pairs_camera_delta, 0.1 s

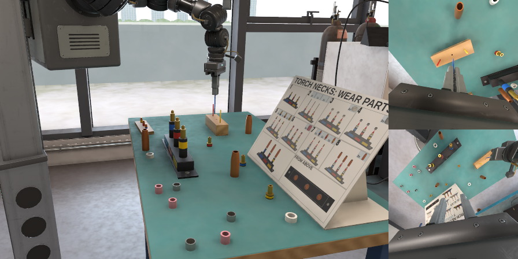R 97 -365 939, 0 95 31, 20 -30 93, 34. L 85 -152 1281, -1 95 31, -39 29 -87, 3. Base. Camera 414, 1 -95 -31

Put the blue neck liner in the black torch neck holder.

R: position x=+0 y=+0 z=+0 | L: position x=-35 y=-26 z=-26 rotation rx=-0.1 ry=+7.1 rz=+2.3 grip=-3 | base forward=+0 left=+0 turn_left=+0.0
